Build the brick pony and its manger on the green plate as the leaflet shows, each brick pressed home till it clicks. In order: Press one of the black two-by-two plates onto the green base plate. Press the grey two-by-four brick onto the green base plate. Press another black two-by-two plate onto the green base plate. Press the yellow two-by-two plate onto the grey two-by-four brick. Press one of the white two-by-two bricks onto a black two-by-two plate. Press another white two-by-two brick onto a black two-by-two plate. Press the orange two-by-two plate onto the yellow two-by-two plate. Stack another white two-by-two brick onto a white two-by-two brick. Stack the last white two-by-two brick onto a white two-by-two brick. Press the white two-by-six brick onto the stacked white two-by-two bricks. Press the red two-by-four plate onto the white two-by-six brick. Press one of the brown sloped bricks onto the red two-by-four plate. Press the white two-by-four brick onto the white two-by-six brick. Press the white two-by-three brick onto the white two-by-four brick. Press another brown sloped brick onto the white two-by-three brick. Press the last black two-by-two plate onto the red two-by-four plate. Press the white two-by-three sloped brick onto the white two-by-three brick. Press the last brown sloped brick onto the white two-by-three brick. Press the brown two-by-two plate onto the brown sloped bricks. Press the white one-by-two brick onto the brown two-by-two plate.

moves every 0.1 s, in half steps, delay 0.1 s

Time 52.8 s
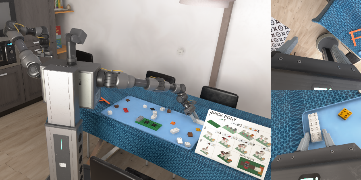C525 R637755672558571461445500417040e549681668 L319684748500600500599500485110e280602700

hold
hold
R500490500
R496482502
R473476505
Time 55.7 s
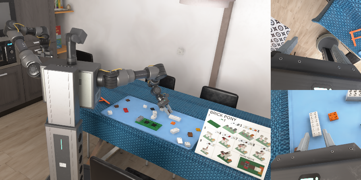C525 R584749687558572462445500417042e549655674 L319685748500600500599500485110e280602700

R525492479531500544500e549502355
R526496481533500546500e538520359
R524504485531500544500e523528386 Le498504502
R522510486529500542500e512526415
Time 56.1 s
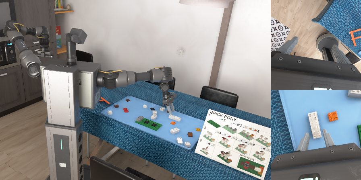C525 R587747683533592477444500417042e558653648 L320684747500600500599500485110e280602700

R520514486528500539500e507528436
R517510488524500533500
R513510489518500522500
R509506495511500513500
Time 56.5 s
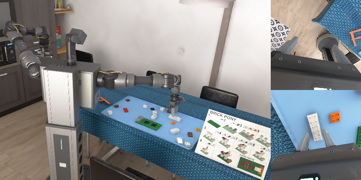C525 R592749681506600496444500417042e560659634 L319685748500600500599500485110e280603700

hold
hold
hold
hold
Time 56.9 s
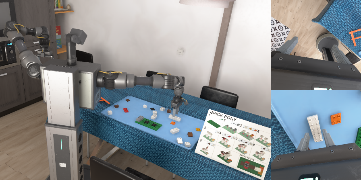C525 R593749680500600500444500417042e560659633 L319685748500600500599500485110e280603700

R500490500500500500503
R502480496500498500500
R518476480498490498500
R537480460497482494500
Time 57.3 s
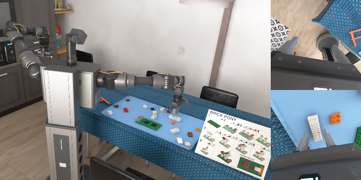C525 R593748680500600500444500417045e560659633 L319684748500600500599500485110e280603700

R553484444495476491500
R559488438495472491500
R564492437495470491500
R564496435495470489500
